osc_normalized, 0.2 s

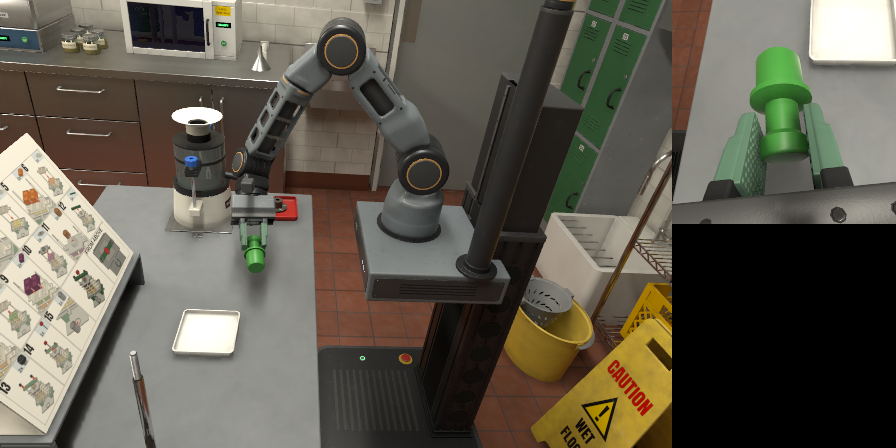R 428 114 927, -10 79 -60, 98 16 6, 30. Base. Camera 356 991 1555, -10 -84 -54, -99 6 9

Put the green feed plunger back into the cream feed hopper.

[0.045, -0.078, 0.212, -0.151, -0.142, 0.059, 1.00, 0.000, 0.000, 0.000]
